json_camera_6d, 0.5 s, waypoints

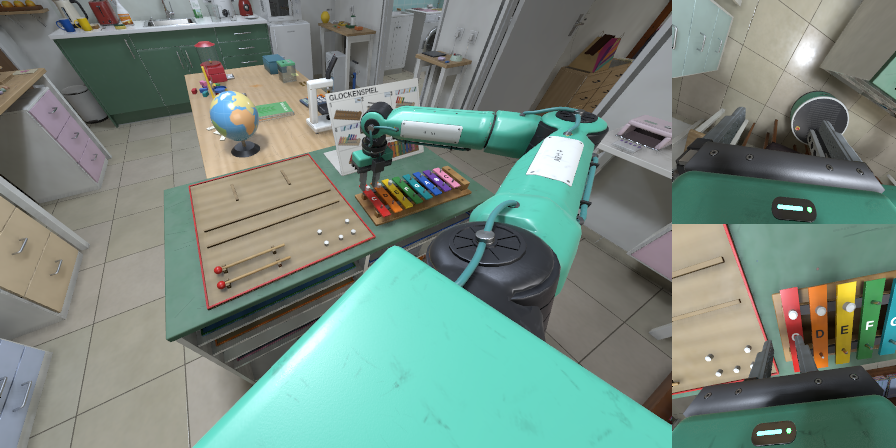R 105 -127 747, 0 66 75, 92 -30 27, 32. L -590 271 104, 0 67 74, 69 -54 48, 110. Base. Head -46 48. Camera 577, 0 -67 -75
{"right": {"position": [0.105, -0.127, 0.747], "rotation": [-0.400, -0.688, 0.606, 0.917, -0.299, 0.265], "gripper": 0.032}, "left": {"position": [-0.590, 0.271, 0.104], "rotation": [-0.724, -0.514, 0.461, 0.690, -0.539, 0.483], "gripper": 0.110}, "base": [0.000, 0.000, 0.000], "head": [-0.808, 0.840]}

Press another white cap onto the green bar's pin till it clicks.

{"right": {"position": [-0.049, -0.002, 0.704], "rotation": [-0.400, -0.682, 0.613, 0.917, -0.297, 0.267], "gripper": 0.032}, "left": {"position": [-0.590, 0.271, 0.104], "rotation": [-0.724, -0.514, 0.460, 0.690, -0.539, 0.483], "gripper": 0.110}, "base": [0.000, 0.000, 0.000], "head": [-0.808, 0.840]}
